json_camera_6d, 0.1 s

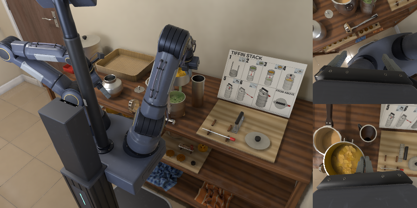R 170 -156 1327, 20 52 83, 92 19 -34, 3. L -248 -70 1203, 40 59 71, 47 53 -70, 110. Base. Camera 1012, -7 -77 -63
{"right": {"position": [0.170, -0.156, 1.327], "rotation": [0.331, -0.835, 0.439, 0.921, 0.185, -0.343], "gripper": 0.003}, "left": {"position": [-0.248, -0.070, 1.203], "rotation": [0.786, -0.614, 0.068, 0.474, 0.529, -0.704], "gripper": 0.110}, "base": [0.000, 0.000, 0.000]}

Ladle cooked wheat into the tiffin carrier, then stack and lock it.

{"right": {"position": [0.150, -0.157, 1.337], "rotation": [0.292, -0.842, 0.454, 0.939, 0.162, -0.302], "gripper": 0.000}, "left": {"position": [-0.248, -0.070, 1.203], "rotation": [0.786, -0.614, 0.068, 0.474, 0.529, -0.704], "gripper": 0.110}, "base": [0.000, 0.000, 0.000]}
